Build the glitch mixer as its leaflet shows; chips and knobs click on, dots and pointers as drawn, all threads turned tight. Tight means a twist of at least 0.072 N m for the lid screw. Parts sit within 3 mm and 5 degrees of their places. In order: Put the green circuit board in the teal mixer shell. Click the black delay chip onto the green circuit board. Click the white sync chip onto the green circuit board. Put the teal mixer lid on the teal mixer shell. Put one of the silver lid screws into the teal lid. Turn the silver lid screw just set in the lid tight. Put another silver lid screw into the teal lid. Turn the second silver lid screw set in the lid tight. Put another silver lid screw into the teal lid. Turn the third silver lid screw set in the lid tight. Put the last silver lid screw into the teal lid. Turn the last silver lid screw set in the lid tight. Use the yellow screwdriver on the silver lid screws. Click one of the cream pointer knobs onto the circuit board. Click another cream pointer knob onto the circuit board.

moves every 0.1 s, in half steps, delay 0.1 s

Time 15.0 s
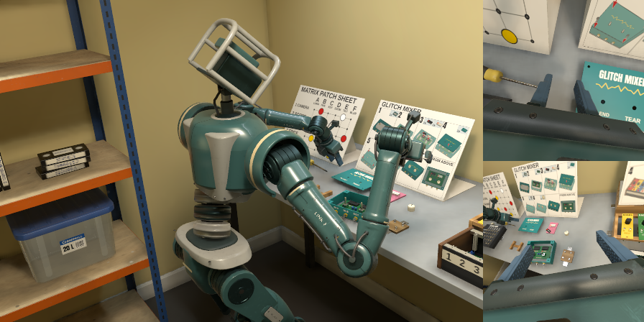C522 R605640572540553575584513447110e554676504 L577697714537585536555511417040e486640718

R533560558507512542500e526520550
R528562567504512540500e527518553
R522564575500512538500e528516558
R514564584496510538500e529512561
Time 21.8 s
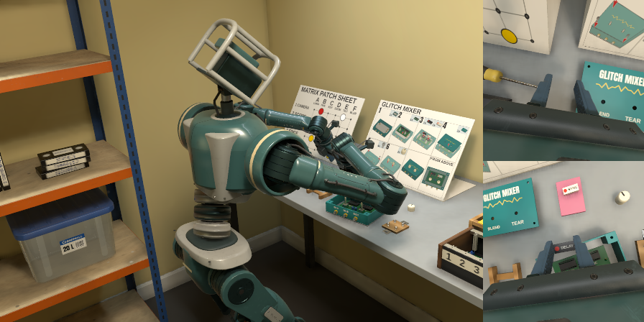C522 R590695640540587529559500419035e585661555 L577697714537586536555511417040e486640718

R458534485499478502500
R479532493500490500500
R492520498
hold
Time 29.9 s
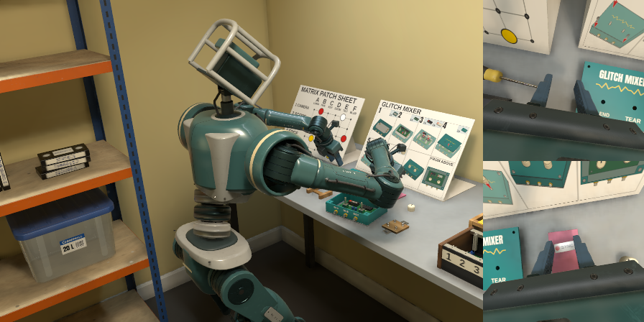C522 R622703651540587529560499420035e585660562 L577697714537586536555511417040e486641718

R444458452500494500500
R428480439499492502500
R420494433499492502500
R418502432500494500500
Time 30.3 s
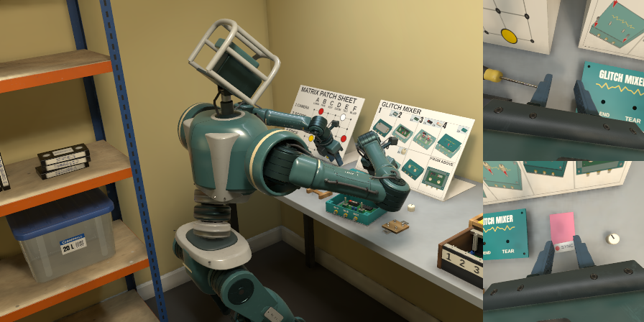C522 R610694642539587531563499423035e586658551 L577697714537586536555511417040e486641718

R425516437500494500500e491504436
R436530446497494501500
R458536464
R478534482
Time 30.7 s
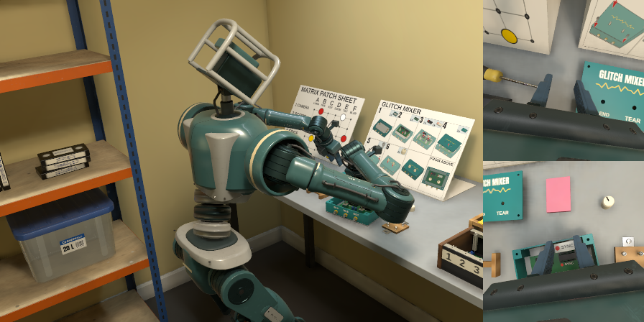C522 R594697629538586533567499426035e584659537 L577697714537585536555511417040e486640718

R490520493
hold
hold
hold
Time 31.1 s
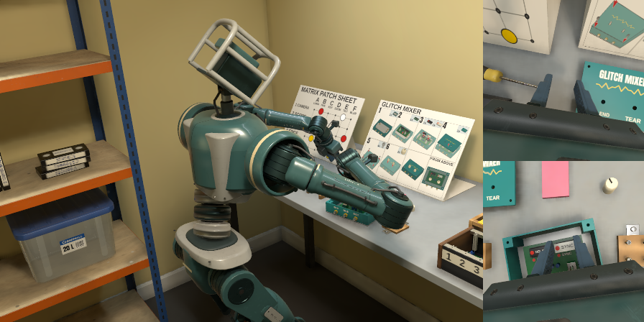C522 R591702626538587532567499426035e583661535 L577697714537586536555511417040e486640718

R501504503
R501506503
R500510500
R500514500500498500500
R500514500
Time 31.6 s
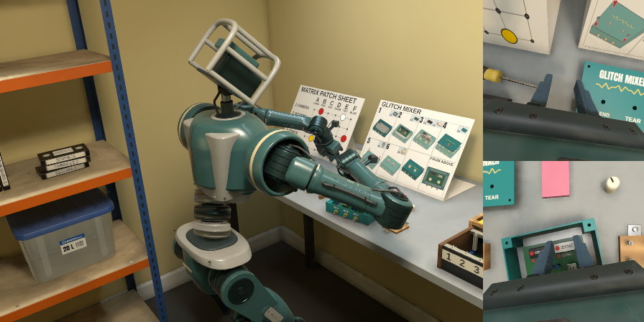C522 R591703626538587533567499426035e583662535 L577697714537586536555511417040e486640718

R500512500
R500510500
R500510500
hold
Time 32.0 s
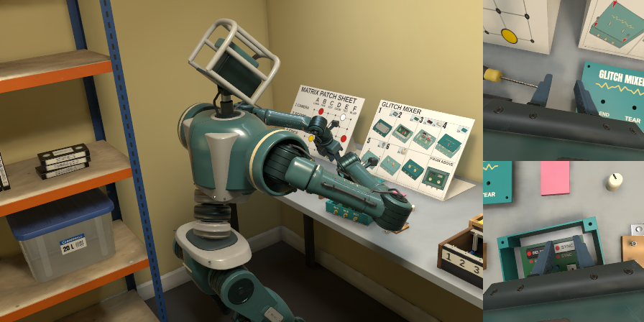C522 R591705626538587533568499427035e582662535 L577697714537585536555511417040e486640718

hold
R500504500
R500496500
R500490500
R500484500
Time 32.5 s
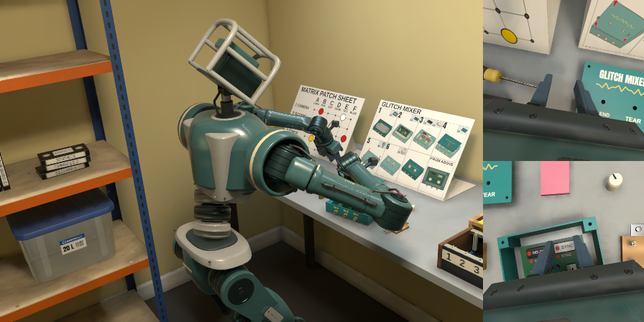C522 R591704626537587533568499427035e582662535 L577697714537586536555511417040e486641718

hold
R500496500
hold
hold
R500504500
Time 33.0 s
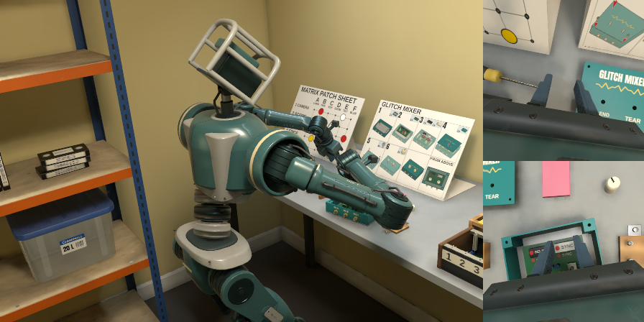C522 R591702626537587533568499427035e583661535 L577697714537585536555511417040e486640718

R500508500
R500512500500502500500
R500514500
R500512500
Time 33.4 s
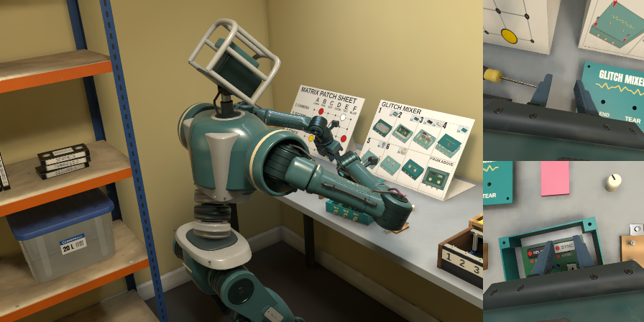C522 R591704626538587533567498426035e582662535 L577697714537585536555511417040e486640718

R500508500
hold
hold
R500508500499500502510
R500508500499500502508
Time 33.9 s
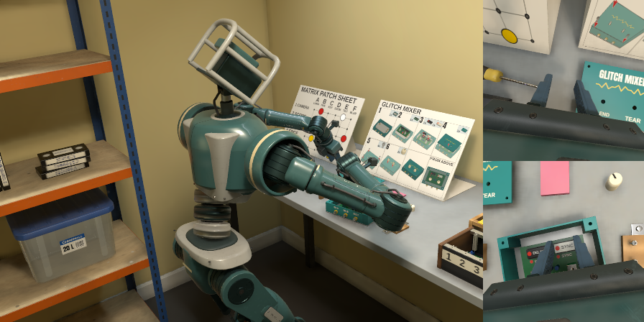C522 R591705627538587533567499426035e582663535 L577697714537585536555511417040e486640718

hold
hold
R500494500
R502486501
